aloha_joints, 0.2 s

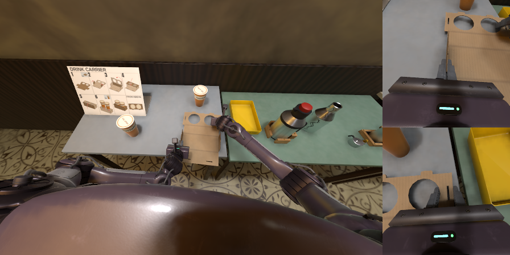R joints 31 21 -55 73 -8 -50 -118, 635 -99 20, 64 1 -77, 2 -100 1, 32. L joints 23 38 -94 102 60 -50 -139, 444 112 29, 81 2 -58, 2 -100 -1, 1. Torso joints 831. Base. Camera 124 10 709, 53 7 -84, 13 -99 0
[0.405, 0.658, -1.633, 1.778, 1.043, -0.876, -2.418, 0.01, 0.542, 0.375, -0.961, 1.276, -0.135, -0.866, -2.054, 0.29, 0.831, 0.000, 0.000, 0.000]

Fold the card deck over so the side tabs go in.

[0.405, 0.656, -1.632, 1.778, 1.042, -0.879, -2.419, 0.22, 0.542, 0.375, -0.960, 1.277, -0.135, -0.868, -2.053, 0.26, 0.831, 0.000, 0.000, 0.000]
